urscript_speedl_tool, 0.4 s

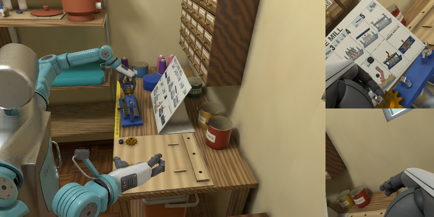R -55 469 479, -3 40 92, 100 -2 4, 96, tips 15 -12 123, 21 106 124, 4 106 125. L -171 620 1170, 1 100 -1, -100 1 4, 19, tips 16 -24 124, 15 -70 125, 7 -45 63. Base. Camera 1616, 1 54 84, 100 -3 0

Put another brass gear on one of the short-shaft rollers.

speedl(in_tool([0.000, 0.000, 0.000, 0.00, 0.00, 0.00]), a=5) # right
rq_move(0) # right
set_thumb([0.000, 0.000, 0.000]) # right
set_index([0.000, 0.000, 0.000]) # right
set_middle([0.000, 0.000, 0.000]) # right
speedl(in_tool([0.032, -0.025, -0.091, 0.04, -0.05, 0.05]), a=5) # left
rq_move(192) # left
set_thumb([-0.002, 0.007, 0.000]) # left
set_index([0.000, -0.007, 0.000]) # left
set_middle([0.000, 0.000, 0.017]) # left
set_base([0.000, 0.000, 0.000])
